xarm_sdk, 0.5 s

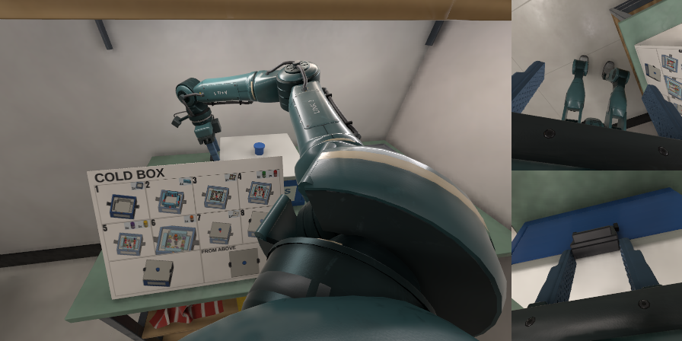R 477 -480 956, -16 -14 -98, 63 -78 1, 50. L 469 103 1190, 0 0 -100, 0 -100 0, 110. Base. Head -59 38. Camera 74 -74 1309, 41 -68 -61, -86 -51 0
right.set_servo_cartesian([477.0, -479.9, 956.1, 179.4, 12.3, 38.8])
right.set_gripper_position(386)
left.set_servo_cartesian([469.4, 103.4, 1189.9, 180.0, 0.0, 0.0])
left.set_gripper_position(850)
base.move(0.0, 0.0, 0.0)
head.move(-59.1, 37.8)

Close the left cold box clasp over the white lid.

right.set_servo_cartesian([460.2, -495.4, 956.3, 179.1, 12.8, 38.7])
right.set_gripper_position(355)
left.set_servo_cartesian([469.5, 103.0, 1189.8, 180.0, 0.0, 0.0])
base.move(0.1, 0.0, 0.0)
